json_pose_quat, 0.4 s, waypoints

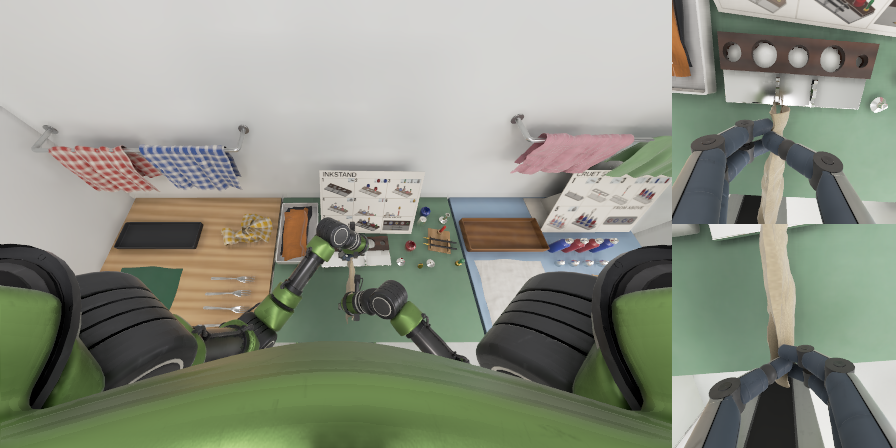R 191 -57 155, 2 2 -100, 0 -100 -2, 0, tips 0 0 139, 12 3 143, -12 8 145. L 376 -66 156, 3 -2 -100, 0 -100 2, 0, tips 0 -13 137, 12 -20 145, -12 -19 145. Base. Head 0 63. Camera 95 -1 959, 46 0 -89, 0 -100 0
{"right": {"position": [0.191, -0.057, 0.155], "rotation": [0.010, -1.000, 0.001, -0.012], "gripper": 0.000, "thumb": [0.000, 0.000, 0.139], "index": [0.012, 0.003, 0.143], "middle": [-0.012, 0.008, 0.145]}, "left": {"position": [0.376, -0.066, 0.156], "rotation": [0.008, 1.000, 0.001, 0.015], "gripper": 0.000, "thumb": [0.000, -0.013, 0.137], "index": [0.012, -0.020, 0.145], "middle": [-0.012, -0.019, 0.145]}, "base": [0.000, 0.000, 0.000], "head": [0.002, 1.093]}

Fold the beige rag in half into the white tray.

{"right": {"position": [0.224, 0.015, 0.170], "rotation": [-0.003, -1.000, 0.003, 0.000], "thumb": [0.000, 0.015, 0.130], "index": [0.012, -0.011, 0.136], "middle": [-0.012, -0.009, 0.137]}, "left": {"position": [0.409, 0.004, 0.171], "rotation": [0.002, 1.000, -0.001, 0.000], "thumb": [0.000, -0.023, 0.130], "index": [0.012, -0.006, 0.139], "middle": [-0.012, -0.005, 0.140]}}
